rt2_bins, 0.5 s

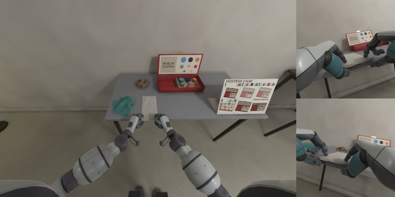R 548 -66 5, 58 47 -67, 76 0 65, 15, tips 22 33 153, 23 83 155, 8 55 93. L 548 50 5, 57 -46 -68, -77 -1 -64, 15, tips 22 -33 154, 23 -83 155, 9 -54 93. Base. Head 0 48. Camera 127 0 733, 67 0 -74, 0 -100 0

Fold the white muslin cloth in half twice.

0 127 128 125 128 128 128 222 128 128 128 128 128 128 128 128 128 127 128 125 128 128 128 222 128 128 128 128 128 128 128 128 128 128 128 128 128 128
